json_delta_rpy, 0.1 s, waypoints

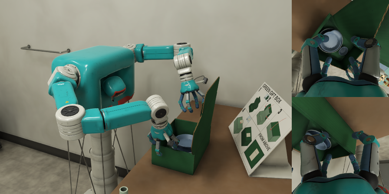R 480 -205 958, -2 39 -92, -100 -3 1, 76, tips 0 -45 123, 45 0 123, 0 44 123, -45 0 123. L 530 7 1047, 35 -15 -92, 94 6 35, 73, tips 0 42 122, 44 0 123, 0 -44 123, -44 0 123. Base. Camera 849 -1068 1524, -43 83 -36, 89 46 0

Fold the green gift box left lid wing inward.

{"right": {"position": {"x": 0.2, "y": -0.1, "z": -10.2}, "rotation": {"roll": -0.5, "pitch": -0.2, "yaw": -0.4}, "grip": 0.66, "thumb": {"thumb_x": 0.0, "thumb_y": -6.7, "thumb_z": 1.4}, "index": {"index_x": -0.1, "index_y": 0.0, "index_z": 0.3}, "middle": {"middle_x": 0.0, "middle_y": 0.5, "middle_z": 0.8}, "ring": {"ring_x": 0.1, "ring_y": 0.0, "ring_z": 0.3}}, "left": {"position": {"x": 36.7, "y": -15.9, "z": -1.7}, "rotation": {"roll": -0.5, "pitch": -0.2, "yaw": -0.1}, "grip": 0.60, "thumb": {"thumb_x": 0.0, "thumb_y": 2.2, "thumb_z": 1.0}, "index": {"index_x": 0.4, "index_y": 0.0, "index_z": 0.0}, "middle": {"middle_x": 0.0, "middle_y": -0.8, "middle_z": -0.4}, "ring": {"ring_x": -0.6, "ring_y": 0.0, "ring_z": -0.4}}}
